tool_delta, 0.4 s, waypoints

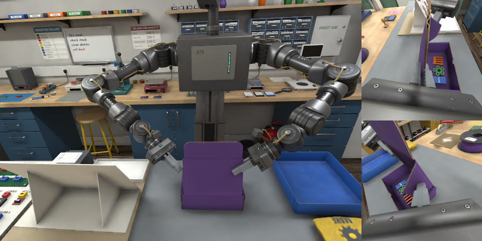R -34 520 591, 68 50 -53, -61 0 -79, 0. L 169 502 552, -83 55 -7, 11 28 95, 7. Base. Camera 673, -2 47 88, 100 5 0

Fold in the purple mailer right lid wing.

R495485507 L500511503507499510493 B500500500
